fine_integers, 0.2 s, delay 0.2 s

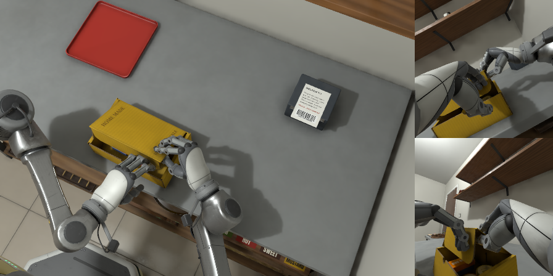R 523 -181 142, 17 92 -36, 61 20 77, 0, tips 15 32 133, 24 47 133, 6 49 134, -11 49 131. L 444 -171 101, 60 -21 -77, -78 5 -62, 48, tips 13 -18 134, 25 -84 135, 6 -81 134, -11 -84 132. Base. Camera 202 -469 1253, 33 16 -93, 42 -91 -1
52314,-18107,14169,-9143,-22368,-16162,31,1550,3151,13331,2410,4738,13331,594,4866,13379,-1060,4918,13062,44390,-17104,10127,-17768,20082,-8425,4829,1319,-1792,13428,2481,-8388,13518,627,-8095,13445,-1144,-8367,13172,0,0,0

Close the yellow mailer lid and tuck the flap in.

51054,-17969,12064,-7830,-23963,-17138,0,1049,7344,11330,1828,3051,12432,495,3572,12577,-1146,4781,13025,43532,-16990,8160,-18186,20448,-7938,5142,1287,-1807,13425,2460,-8356,13493,638,-8801,13657,-1171,-8371,13106,-15,-11,-2
